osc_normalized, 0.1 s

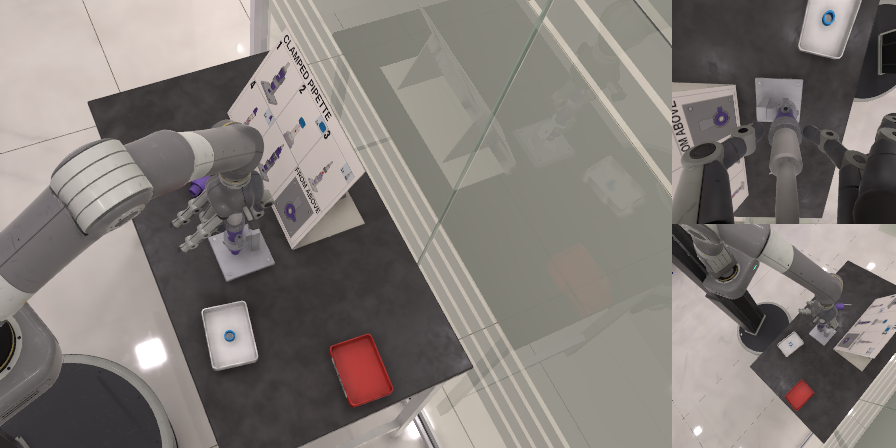R 592 -27 172, 0 0 -100, -94 34 0, 52, tips 0 -38 176, 30 124 158, 0 37 178, -30 121 160. Camera 128 -599 1555, 39 27 -88, 72 -69 11

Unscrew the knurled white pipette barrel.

[-0.001, -0.001, 0.000, 0.000, 0.000, -0.055, 0.32, 0.000, 0.000, 0.000, 0.000, 0.000, 0.000, 0.000, 0.000, 0.000, 0.000, 0.000, 0.000]
